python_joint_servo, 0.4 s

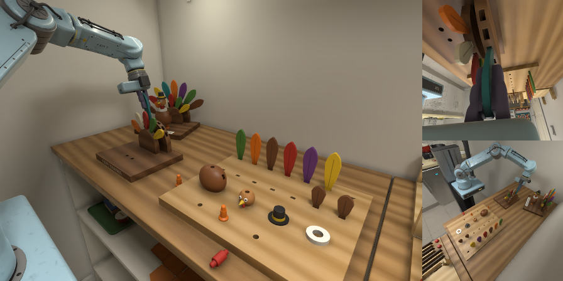R joints -55 60 -47 61 -7 96 80, 595 317 175, -1 -35 -94, 100 -2 0, 6. Torso joints 574. Base. Camera 144 -400 363, 69 62 -38, 66 -75 -1
arm.servo_j([-0.965, 1.051, -0.829, 1.060, -0.130, 1.683, 1.396])
arm.gripper.move(0.006)
torso.move(0.574)
base.move(0.000, 0.000, 0.000)

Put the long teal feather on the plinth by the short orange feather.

arm.servo_j([-0.959, 1.057, -0.823, 1.059, -0.127, 1.682, 1.392])
arm.gripper.move(0.000)
